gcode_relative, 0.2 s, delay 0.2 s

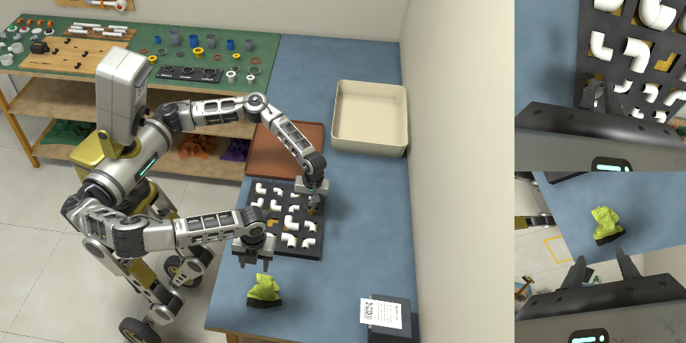R 533 -110 184, 0 0 -100, 97 26 0, 55. L 568 247 71, 0 0 -100, -96 -26 0, 17. Base. Camera 855 -704 1292, -31 61 -73, 90 44 -2

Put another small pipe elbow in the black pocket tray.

T2 G91 G1 X0.0 Y0.1 Z-11.7 A0.0 B0.0 C0.0 S0.0
